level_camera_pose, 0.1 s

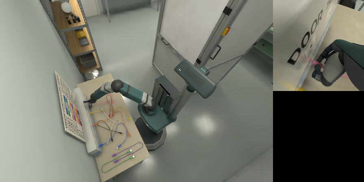R -494 1241 577, -22 82 -52, -39 42 82, 1, tips 16 35 106, 18 57 109, 7 45 63. Base. Camera 1283, 1 84 54, 100 -1 0
R377810394478582448461542582001t500500500i500500500m500500500 B500500500

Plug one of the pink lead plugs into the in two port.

R377810394478582448461542582002t500498500i500502500
